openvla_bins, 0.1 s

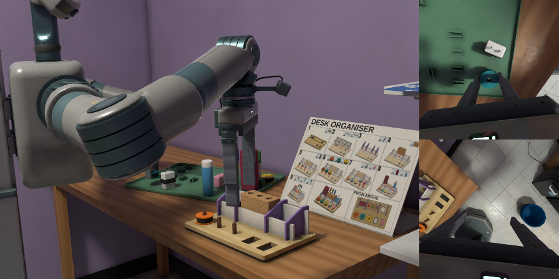R 62 96 1010, 5 98 20, -29 20 -94, 128. L -215 128 1939, 5 98 20, -35 20 -92, 51. Base. Camera 1269, -4 -98 -20

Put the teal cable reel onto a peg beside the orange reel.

128 128 128 128 128 128 255 132 118 117 128 128 128 79 128 128 128
